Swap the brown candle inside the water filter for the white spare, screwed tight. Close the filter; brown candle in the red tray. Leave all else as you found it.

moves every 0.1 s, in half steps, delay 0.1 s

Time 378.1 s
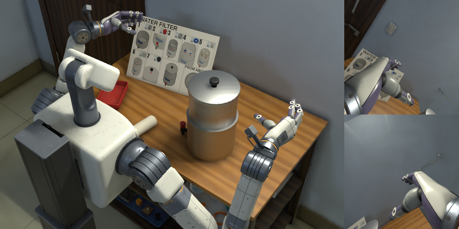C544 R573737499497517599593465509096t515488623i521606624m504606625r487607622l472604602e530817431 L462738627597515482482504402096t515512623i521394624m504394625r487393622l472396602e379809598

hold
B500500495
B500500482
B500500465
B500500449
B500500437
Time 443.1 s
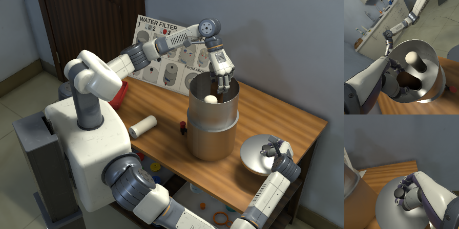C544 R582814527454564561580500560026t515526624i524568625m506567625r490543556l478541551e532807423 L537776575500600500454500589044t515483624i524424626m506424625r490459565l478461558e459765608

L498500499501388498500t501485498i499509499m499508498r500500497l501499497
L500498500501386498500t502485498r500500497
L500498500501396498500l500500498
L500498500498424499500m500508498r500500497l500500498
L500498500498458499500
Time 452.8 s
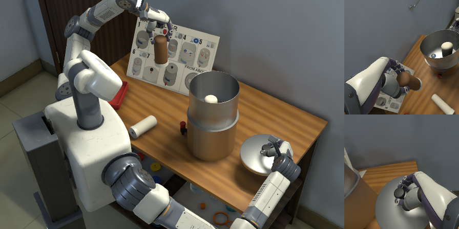C544 R581814527454564561580500560026t515526624i524568625m507567625r490543556l478541551e532807423 L483740602501600500408501460042t515482624i524426625m506425625r490457556l478459551e406743624

L420572557499484502500
L420572557501484503500
L420572557500484500500t500476494m501512496
L420572557500484500500
L418572556500484500500
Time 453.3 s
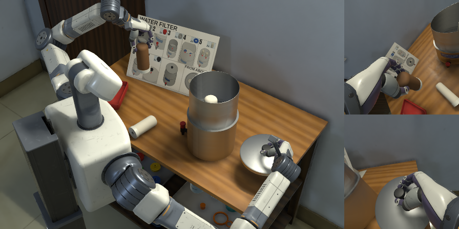C544 R581814527454564561580500560026t515526624i524568625m507567625r490543556l478541551e532807423 L464758615500600500414500449042t514482624i524426625m506425625r490457556l478459551e377752618

L417572557500484500500
L419572558500482500500
L419572558500482500500
L420572557502484501500e424502426
L420572557502484501500t503476495
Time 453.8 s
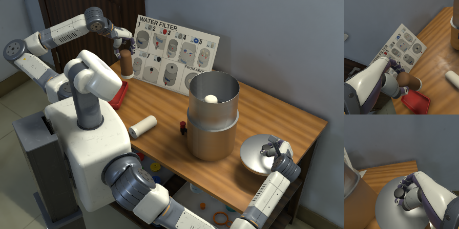C544 R581814527454564561580500560026t515526624i524568625m507567625r490543556l478541551e532807423 L445775629500600500422500437042t514482624i524426625m507425625r490457556l478459551e350753601

L420572557500484500500
L421574555500484500500
L432580546500486500500
L449588535503490499500e478504465
L471586521500494500500e488506482
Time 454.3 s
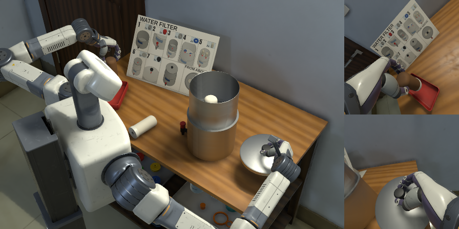C544 R581813527454564561580500560026t515526624i524568625m507567625r490543556l478541551e532807423 L427793641500600500430500429042t514483624i524426625m507426625r490457556l478459551e338753586

L487576508e496504492
Re502496497 L497548501e498500499
hold
L501498498503500499500
Lt503475495
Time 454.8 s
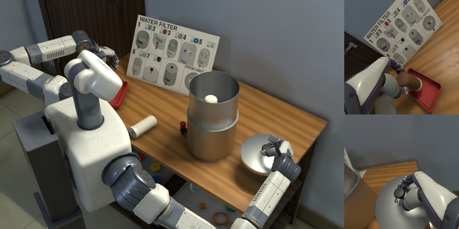C544 R582813527454564561580500560026t515526624i524568625m507567625r490543556l478541551e533806423 L425806643500600500431500427042t514483624i524426625m507426625r490457556l478459551e337754583

L500498500
hold
hold
Rt504523493i497486496m500492497
hold
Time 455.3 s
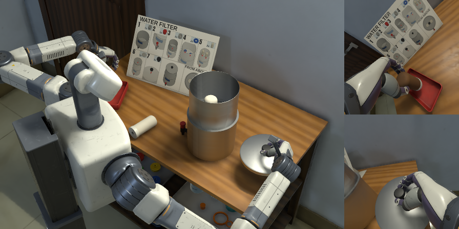C544 R581814527454564561580500560026t515526624i524568625m507567625r490543556l478541551e533806423 L425806643500600500431500427042t515483625i524426625m507426625r490457556l478459551e337754583

L500508500
L500528500
L500544500
L498548499
L498540499
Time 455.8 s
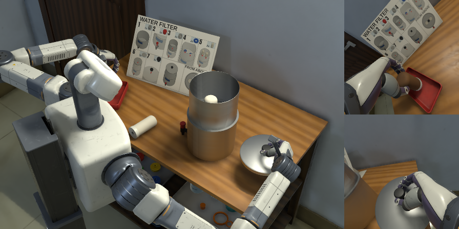C544 R581814527454564561580500560027t515526624i523568625m507566625r490543556l478541551e533806423 L425812643500600500431500427042t515483625i524426625m507426625r490457556l478459551e337753584

L498530499
L500518500
hold
L500502500
hold
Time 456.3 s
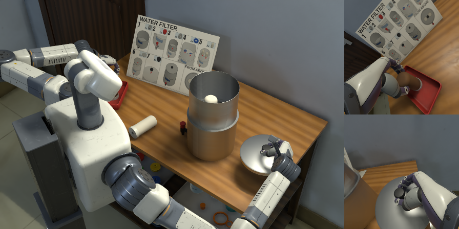C544 R581814527454564561580500560027t515526624i523568625m507566625r490543556l478541551e533806423 L425817643500600500431500427042t515482625i524426625m507426625r490457556l478459551e338753585

hold
Lt501487498i499506499m500506499
L500498500500498500500t500501500i500501500m500501500
L498478499t500502500i500498500m500498500
L502456497500500500500t500504500i500496500m500496500e498506496
L518438484t500508500i500489500m500489500r500501502l500501501
L540438467t500513500i500485500m500486500r500504503l501503503
L563456446t500510500i500489500r500501505l501502505
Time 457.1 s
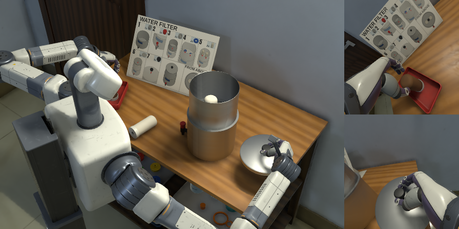C544 R581813527454564561580500560027t515526624i523568625m507566625r490543556l478541551e532805423 L426811643500600500432500427052t515487625i524421626m507421626r490457556l478459551e337754584

L581476434497504501500t500505500r500501504
L589496430489516502500r500500507e543508558
L587508433481528504500r500501505l500500502
L570516446474542506500
L558522457469550506500r500500502l500500502
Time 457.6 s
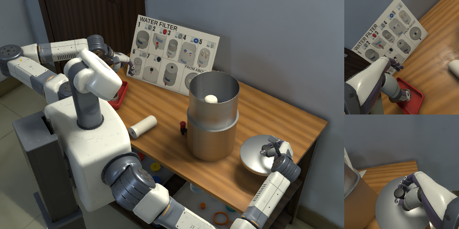C544 R581814527454564561580500560027t515526624i523568625m507566625r490543556l478541551e532806423 L444805628499600495426495433072t515497625i524410626m507410625r490460564l479461556e345754595

L550526466467554506500
Rt502523493i499486496 L549528468465554505500l500500502
L547528469464554507500
L549530468464554507500
L548530465466554508500
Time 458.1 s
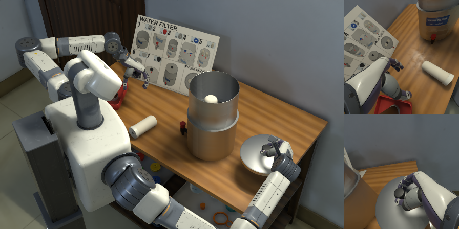C544 R581814527454564561580500560026t514526624i524568625m507567625r490543556l478541551e532806423 L456811618486595472406478473072t515497625i524410626m507410625r490460566l478461559e359755608

L548530465467554506500
L548528465467554506500l501500500
L548530465467554506500
L548530465466554508500
Rt505523493 L548530465466554508500
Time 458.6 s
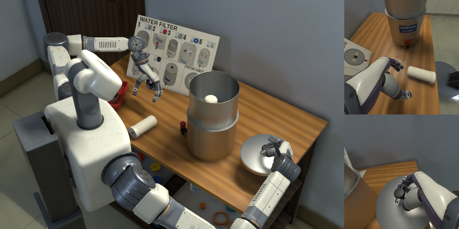C544 R581814527454564561580500560026t514526624i524568625m507567625r490543556l478541551e532806423 L466818610464583457407472523072t515497625i524410626m507410625r490460566l479461559e383759620

L548528465467552506500e624532517
L545526466469548506500e623528509
L538524470474542506500
L530518477479534505500
L517512485486520503500
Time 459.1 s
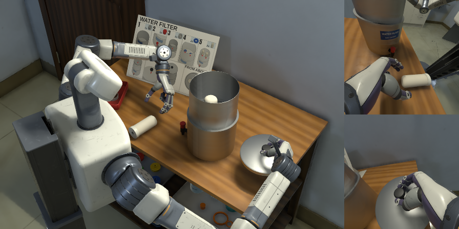C544 R581814527454564561580500560026t515526624i524568625m507567625r490543556l478541551e533806423 L476824602442569457427479565072t515497625i524410626m507410625r490460566l479461559e411766624

hold
hold
hold
hold
hold
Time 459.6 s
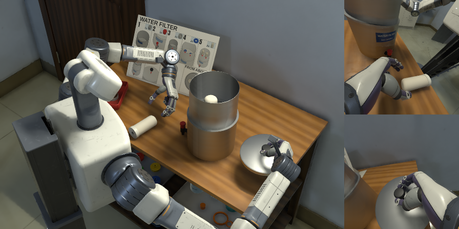C544 R581813527454564561580500560026t515526624i524568625m507567625r490543556l478541551e533806423 L478825600438566458433483572072t515497625i524410626m507410625r490460566l479461559e418768624

hold
L490520493i500502500m499502500
L480540486t500498500i500504500m499505500
L471556482i500505500
L471556482t500498500m500504500
L472554484t500497500
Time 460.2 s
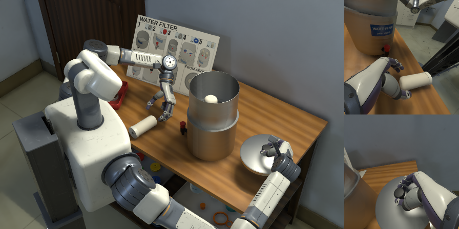C544 R581814527454564561580500560026t515526624i524568625m507567625r490543556l478541551e532806423 L475832597438566458433483572066t515495625i524415626m506414625r490460566l479461559e416771623

L479546485
L487528491
L493512495t500497500
Lt500498500i500502500m500502500r500500499
Lt500491500i499506500m500506499r500500498l500500498
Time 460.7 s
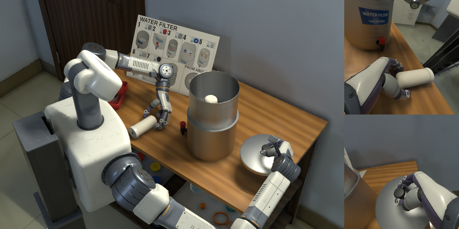C544 R581814527454564561580500560026t515526624i524568625m507567625r490543556l478541551e532806423 L471840595438566458433483572062t515492625i524415626m506415625r490460566l479461559e413774623

Lt500499500i500501500m500501500r499500500l500500501
Li500498500m500498500r500500501l500500501
Lr500500501
hold
hold
Lt500489500i500512500m500512500
